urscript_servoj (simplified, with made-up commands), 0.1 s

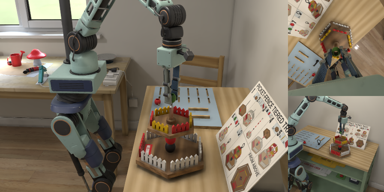R joints 29 34 -20 81 13 67 -17, 451 -371 267, 1 0 -100, -54 -84 -1, 31. Torso joints 399. Base. Camera 446 -1336 701, -9 91 -41, 100 9 -2
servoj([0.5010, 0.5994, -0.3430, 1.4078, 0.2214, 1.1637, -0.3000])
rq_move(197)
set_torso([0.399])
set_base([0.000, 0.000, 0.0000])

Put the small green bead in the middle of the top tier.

servoj([0.5027, 0.6118, -0.3386, 1.4290, 0.2265, 1.1294, -0.3049])
rq_move(216)
set_base([0.000, 0.000, -0.0005])
